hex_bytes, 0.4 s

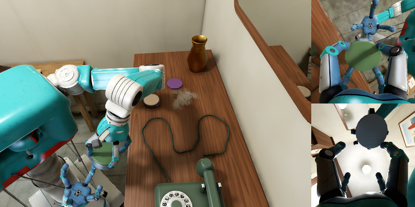R -242 584 245, 39 -88 25, -86 -26 44, 104, tips 0 -59 123, 58 0 123, 0 59 123, -59 0 123. L -168 539 305, -36 90 -23, -84 -42 -34, 79, tips 0 47 123, 47 0 123, 0 -45 123, -45 0 123. Camera 688, -4 74 67, 100 5 0

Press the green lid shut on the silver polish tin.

8008008008008008002B08008008008008008008008008008008008006903986C98F181471A7EF800800800800800800800800800800800800
